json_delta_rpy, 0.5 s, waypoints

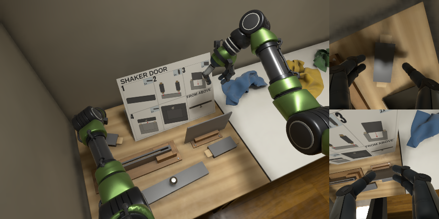R 679 -53 272, 2 3 -100, 14 -99 -2, 35, tips 0 -27 145, 12 26 147, -12 26 147. L 618 438 63, 4 17 -98, 97 -22 0, 82, tips 0 50 146, 12 -49 147, -12 -49 147. Camera 152 217 858, 57 -8 -82, -12 -99 1

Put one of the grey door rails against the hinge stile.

{"right": {"position": {"x": 0.1, "y": 0.2, "z": -0.1}, "rotation": {"roll": 0.0, "pitch": -0.1, "yaw": 0.0}, "thumb": {"thumb_x": 0.0, "thumb_y": -0.3, "thumb_z": 0.1}, "index": {"index_x": 0.0, "index_y": -0.2, "index_z": -0.6}, "middle": {"middle_x": 0.0, "middle_y": -0.2, "middle_z": -0.6}}, "left": {"position": {"x": 2.9, "y": 8.6, "z": -42.8}, "grip": 0.53, "thumb": {"thumb_x": 0.0, "thumb_y": -8.3, "thumb_z": 0.0}, "index": {"index_x": 0.0, "index_y": 6.7, "index_z": 0.0}, "middle": {"middle_x": 0.0, "middle_y": 6.7, "middle_z": 0.0}}}
